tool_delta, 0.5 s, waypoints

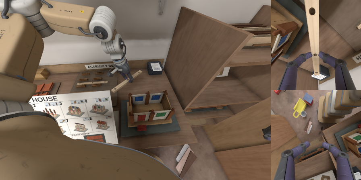R 383 263 47, -1 100 -1, -90 0 43, 34, tips 0 -25 146, 0 25 147. L -47 381 403, 17 97 19, -73 -1 68, 15, tips 0 15 145, 0 -17 146. Base. Head 25 50. Camera 550, 0 77 64, 100 0 0

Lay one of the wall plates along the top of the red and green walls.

R500500500500500500501t500500500i500500500 L517357454516501558485t500475486i500538477 B500500500 E499500
